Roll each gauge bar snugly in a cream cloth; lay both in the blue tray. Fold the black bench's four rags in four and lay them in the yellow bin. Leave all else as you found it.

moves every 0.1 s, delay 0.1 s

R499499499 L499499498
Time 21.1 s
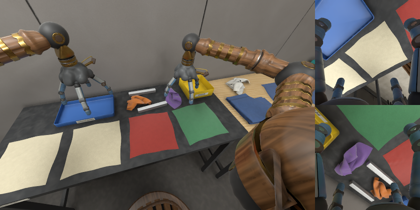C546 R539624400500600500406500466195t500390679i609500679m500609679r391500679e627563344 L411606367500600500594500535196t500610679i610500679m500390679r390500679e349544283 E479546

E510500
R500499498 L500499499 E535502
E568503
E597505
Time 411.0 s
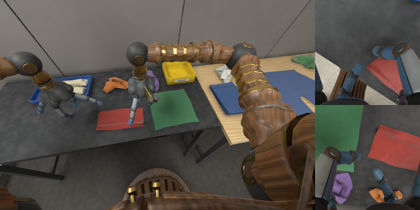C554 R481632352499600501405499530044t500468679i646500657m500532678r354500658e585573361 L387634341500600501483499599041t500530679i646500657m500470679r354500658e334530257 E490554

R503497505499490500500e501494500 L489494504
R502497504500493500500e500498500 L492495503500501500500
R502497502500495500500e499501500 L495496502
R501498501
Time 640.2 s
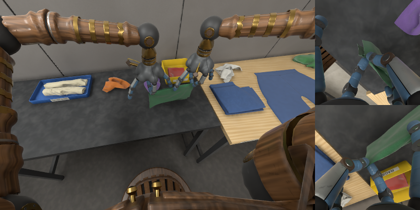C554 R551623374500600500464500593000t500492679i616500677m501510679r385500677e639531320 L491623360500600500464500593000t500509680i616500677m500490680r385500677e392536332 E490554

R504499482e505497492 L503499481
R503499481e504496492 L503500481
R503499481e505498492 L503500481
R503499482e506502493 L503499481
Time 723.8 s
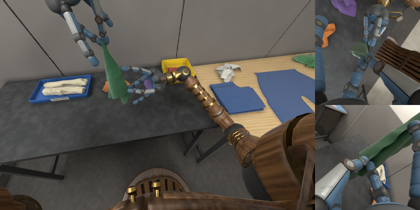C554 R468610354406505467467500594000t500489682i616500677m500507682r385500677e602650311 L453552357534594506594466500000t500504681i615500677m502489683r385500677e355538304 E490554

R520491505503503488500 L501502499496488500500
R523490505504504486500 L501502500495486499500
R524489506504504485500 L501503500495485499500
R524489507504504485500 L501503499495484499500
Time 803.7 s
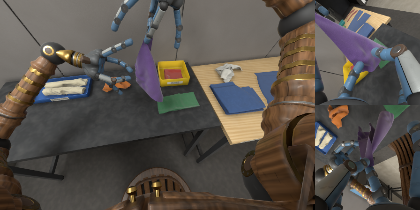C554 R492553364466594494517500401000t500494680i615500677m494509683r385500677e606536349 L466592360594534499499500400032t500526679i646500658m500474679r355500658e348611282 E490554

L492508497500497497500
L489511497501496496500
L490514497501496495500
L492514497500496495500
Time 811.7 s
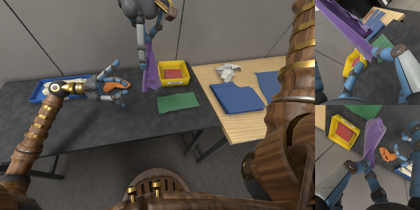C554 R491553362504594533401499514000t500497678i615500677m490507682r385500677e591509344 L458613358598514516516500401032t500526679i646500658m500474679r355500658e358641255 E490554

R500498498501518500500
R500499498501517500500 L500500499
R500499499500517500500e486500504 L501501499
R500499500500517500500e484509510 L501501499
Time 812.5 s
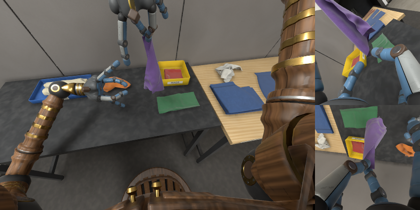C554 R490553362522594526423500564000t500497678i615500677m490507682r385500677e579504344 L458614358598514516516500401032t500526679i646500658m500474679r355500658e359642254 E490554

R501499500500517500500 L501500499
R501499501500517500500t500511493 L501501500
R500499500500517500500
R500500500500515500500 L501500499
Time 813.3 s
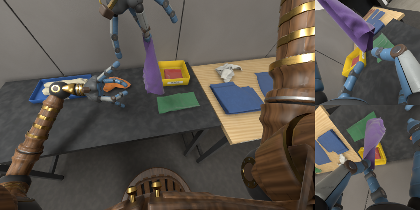C554 R490553362531594515457500590000t500497678i615500677m489507682r385500677e572500343 L457614358598514516516500401032t500526679i646500658m500474679r355500658e359642254 E490554

R501500499
hold
hold
hold
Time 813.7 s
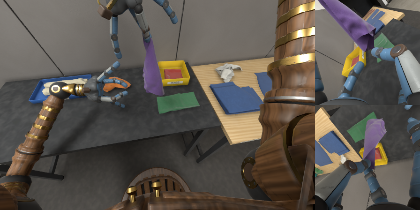C554 R490553362531594514458500591000t500497678i615500677m489507682r385500677e571501344 L457615358598514516516500401032t500526679i646500658m500474679r355500658e359642254 E490554

hold
hold
hold
R502499499
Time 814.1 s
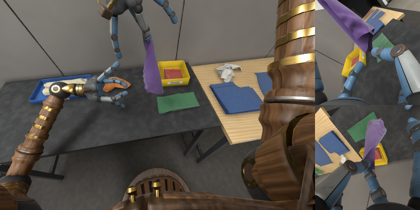C554 R490553362531594514458500591000t500497678i615500677m489507682r385500677e571501344 L457615358598514516516500401032t500526679i646500658m500474679r355500658e359642254 E490554

R503499499 L502499499
L503499500
hold
hold
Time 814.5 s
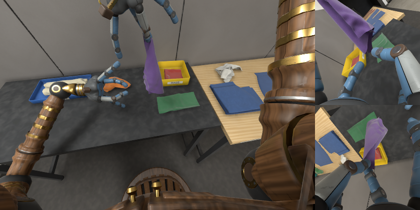C554 R490553362531594514458500591000t500497678i615500677m489507682r385500677e572501344 L458615358598514516516500401032t500526679i646500658m500474679r355500658e359642254 E490554

hold
hold
hold
hold
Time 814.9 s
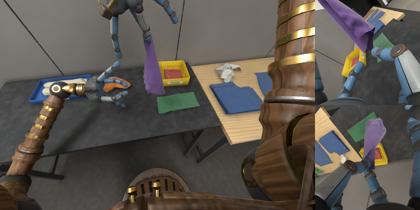C554 R490553362531594514458500591000t500497678i615500677m489507682r385500677e572501344 L458615358598514516516500401032t500526679i646500658m500474679r355500658e359642254 E490554

hold
hold
hold
hold
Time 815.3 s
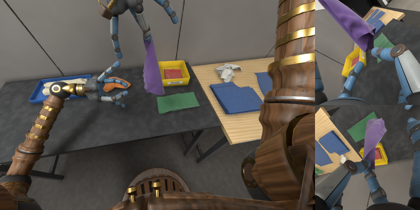C554 R490553362531594514458500591000t500497678i615500677m489507682r385500677e572501344 L458615358598514516516500401032t500526679i646500658m500474679r355500658e359642254 E490554

hold
hold
hold
hold
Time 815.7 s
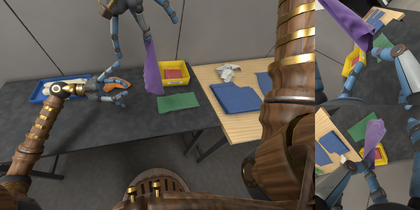C554 R490553362531594514458500591000t500497678i615500677m489507682r385500677e572501344 L458615358598514516516500401032t500526679i646500658m500474679r355500658e359642254 E490554

hold
hold
hold
hold
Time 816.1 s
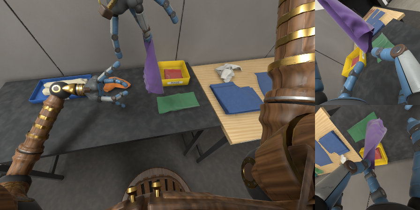C554 R490553362531594514458500591000t500497678i615500677m489507682r385500677e572501344 L458615358598514516516500401032t500526679i646500658m500474679r355500658e359642254 E490554

hold
hold
hold
hold
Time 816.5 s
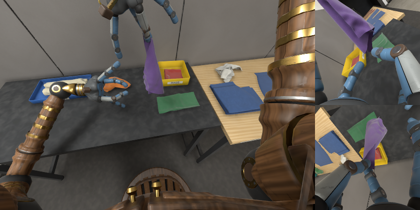C554 R490553362531594514458500591000t500497678i615500677m489507682r385500677e572501344 L458615358598514516516500401032t500526679i646500658m500474679r355500658e359642254 E490554

hold
hold
hold
hold
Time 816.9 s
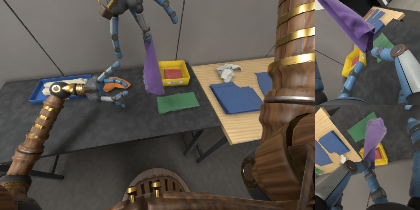C554 R490553362531594514458500591000t500497678i615500677m489507682r385500677e572501344 L458615358598514516516500401032t500526679i646500658m500474679r355500658e359642254 E490554

hold
hold
hold
hold
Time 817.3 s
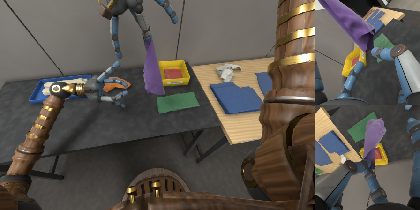C554 R490553362531594514458500591000t500497678i615500677m489507682r385500677e572501344 L458615358598514516516500401032t500526679i646500658m500474679r355500658e359642254 E490554

hold
hold
hold
hold
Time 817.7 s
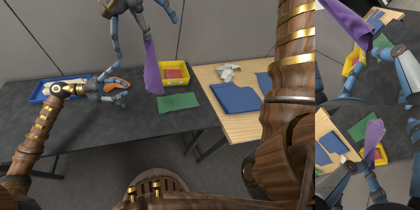C554 R490553362531594514458500591000t500497678i615500677m489507682r385500677e572501344 L458615358598514516516500401032t500526679i646500658m500474679r355500658e359642254 E490554

hold
hold
hold
hold
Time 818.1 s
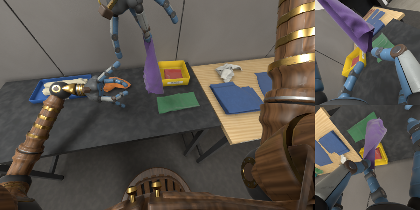C554 R490553362531594514458500591000t500497678i615500677m489507682r385500677e572501344 L458615358598514516516500401032t500526679i646500658m500474679r355500658e359642254 E490554

hold
hold
hold
R502499499500497500500 L502498498
R502499499500494500500 L503498498
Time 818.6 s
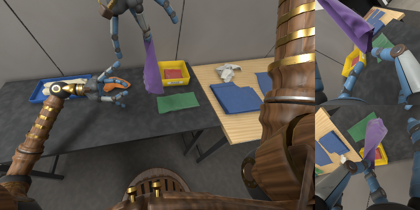C554 R490553362531594514458500591000t500497678i615500677m489507682r385500677e572501344 L458615358598514516516500401032t500526679i646500658m500474679r355500658e359642254 E490554

R502500499500492500500 L504497499
R501500500500490500500 L504497499
R501499500501488500500 L504496499
R501499500501486500500 L505496498
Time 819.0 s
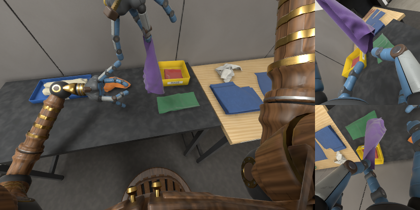C554 R490553363529594517448500585000t500497678i615500677m489507682r385500677e573502345 L459614358598514516516500401032t500526679i646500658m500474679r355500658e359642255 E490554

R501499500500486500500 L505496498
R502499500500487500500e506505502 L505496498
R502500500500487500500 L505495499
R501500499500486500500 L505495499
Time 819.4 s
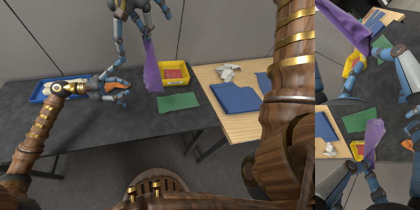C554 R490553363525594524431500572000t500497678i615500677m490507682r385500677e575504346 L460612358598514516516500401032t500526679i646500658m500474679r355500658e359642256 E490554

R501499500500486501500 L505496498e498497502
R502499500500486500500 L505496498e499498502
R502499500500487500500 L505496499e500499503
R501500500500487500500 L505496499e500499503
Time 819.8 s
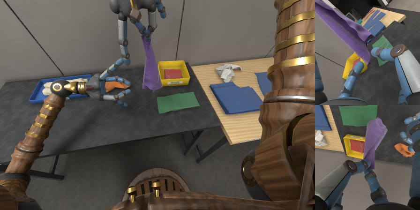C554 R490553364519594528417500555000t500497678i615500677m490507682r385500677e578507347 L462611357598514516516500401032t500526679i646500658m500474679r355500658e358641256 E490554

R502500500500486500500 L505496498e500499503
R502499501500486500500 L505496498e500500503
R502499501500487500500 L505496499e500500504
R501499501501487501500 L505496499e500499503
